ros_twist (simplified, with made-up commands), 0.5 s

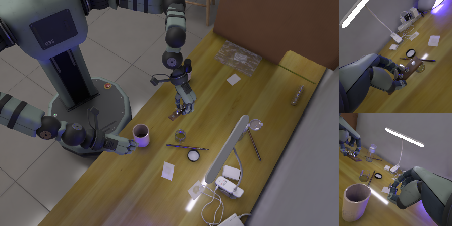R 610 9 143, 1 53 -85, 86 42 28, 0, tips 15 32 90, 16 44 91, 5 37 57, -9 35 50. L 593 237 118, 5 -17 -98, -98 -18 -2, 19, tips 12 -21 105, 19 -52 105, 5 -52 105, -8 -36 47. Camera 942 -115 985, -37 31 -88, 60 80 3

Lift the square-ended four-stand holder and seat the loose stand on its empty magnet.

right_twist: {linear: {x: -0.005, y: 0.060, z: 0.046}, angular: {x: 0.39, y: 0.31, z: -0.45}}
right_gripper: {position: 0.001}
right_thumb: {thumb_x: 0.000, thumb_y: 0.000, thumb_z: 0.000}
right_index: {index_x: 0.000, index_y: 0.000, index_z: 0.000}
right_middle: {middle_x: 0.000, middle_y: 0.000, middle_z: 0.000}
right_ring: {ring_x: 0.000, ring_y: 0.000, ring_z: 0.000}
left_twist: {linear: {x: 0.007, y: -0.061, z: 0.055}, angular: {x: -0.16, y: -0.02, z: -0.12}}
left_gripper: {position: 0.004}
left_thumb: {thumb_x: 0.000, thumb_y: 0.000, thumb_z: 0.000}
left_index: {index_x: 0.000, index_y: 0.000, index_z: 0.000}
left_middle: {middle_x: 0.000, middle_y: 0.000, middle_z: 0.000}
left_ring: {ring_x: 0.000, ring_y: 0.000, ring_z: 0.000}
